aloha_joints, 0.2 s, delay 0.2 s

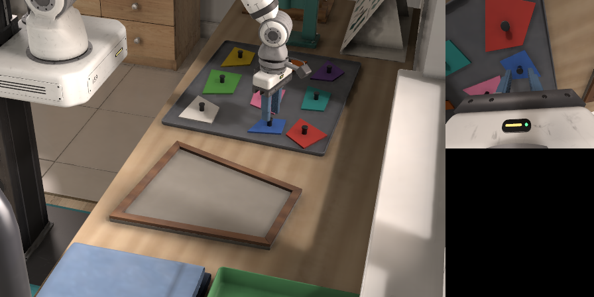R joints -3 46 101 0 33 21, 605 28 48, 0 0 -100, -32 -95 0, 34. Torso joints 542. Base. Camera 898 -1497 984, -22 80 -56, 96 27 1
[-0.051, 0.804, 1.767, 0.002, 0.570, 0.374, 0.31, 0.542, 0.000, 0.000, 0.000]

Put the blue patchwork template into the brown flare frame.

[-0.051, 0.849, 1.760, 0.002, 0.533, 0.383, 0.26, 0.542, 0.000, 0.000, 0.000]
